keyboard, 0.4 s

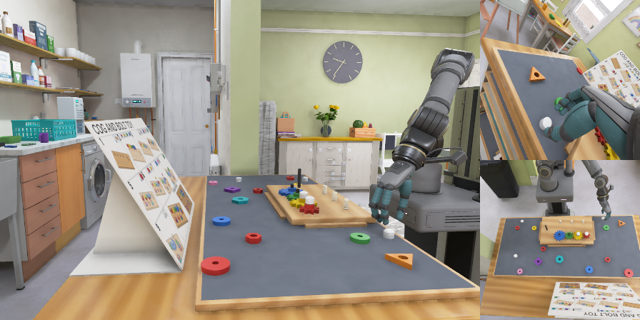R 312 208 633, 0 100 0, -90 0 -43, 34, tips 12 16 105, 18 62 106, 3 63 106. Base. Camera 265, 0 14 99, 100 -1 0

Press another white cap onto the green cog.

> a1 f19 w1 x1
